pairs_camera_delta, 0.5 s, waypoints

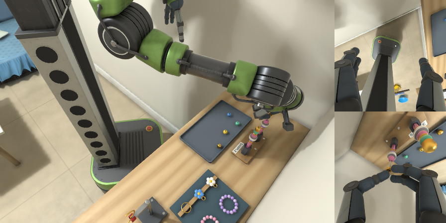R 322 6 654, 15 32 93, -98 15 11, 1, tips 0 -10 130, 12 10 131, -12 7 130. L 30 -323 807, 5 65 76, 30 71 -63, 126, tips 0 75 145, 12 -74 147, -12 -74 147. Base. Camera 669, -3 -64 -77

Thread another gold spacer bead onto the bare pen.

R: position x=+0 y=+13 z=+19 grip=-1 thumb thumb_x=+0 thumb_y=+4 thumb_z=-3 index index_x=+0 index_y=-4 index_z=-3 middle middle_x=+0 middle_y=-1 middle_z=-1 | L: position x=+0 y=+0 z=+0 | base forward=+0 left=+0 turn_left=+0.0
